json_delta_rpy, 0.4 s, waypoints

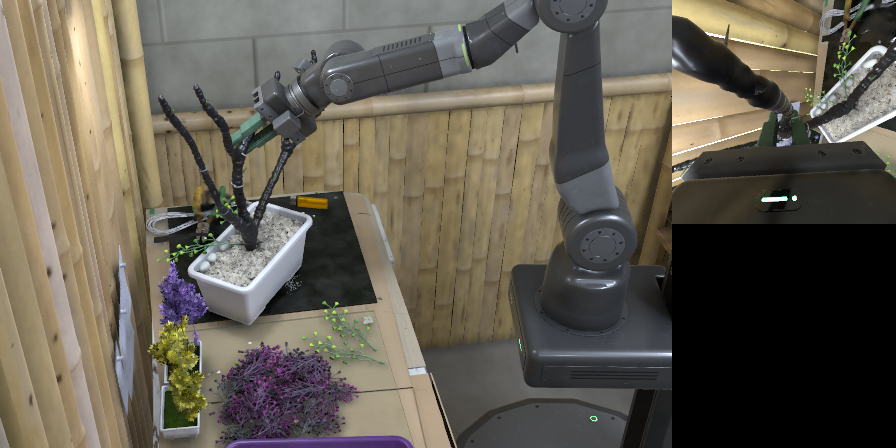R 667 -69 1065, 78 4 -62, -60 -24 -76, 17. Base. Camera 475 1307 1906, 2 -81 -59, -100 -2 0

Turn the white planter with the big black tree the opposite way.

{"arm": {"position": {"x": 2.7, "y": 3.9, "z": 9.2}, "rotation": {"roll": 0.2, "pitch": -0.7, "yaw": 10.4}, "grip": 0.00}, "base": {"forward": 0.1, "left": -0.1, "turn_left": 0.0}}
